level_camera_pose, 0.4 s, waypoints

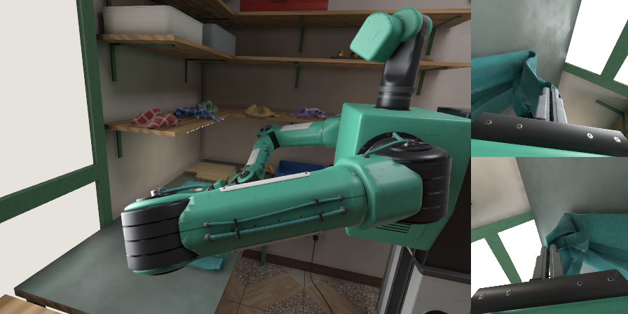R -104 445 859, -83 54 15, 51 84 -19, 3. L -129 434 741, -75 55 37, -53 -83 15, 3. Base. Camera 1387, 1 28 96, 100 -5 0
R474611465417554515551584481003 L468608435425555537447417515003 B500500500

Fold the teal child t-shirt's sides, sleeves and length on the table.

R481616463409539511538592490000 L476613433417540539461409511006
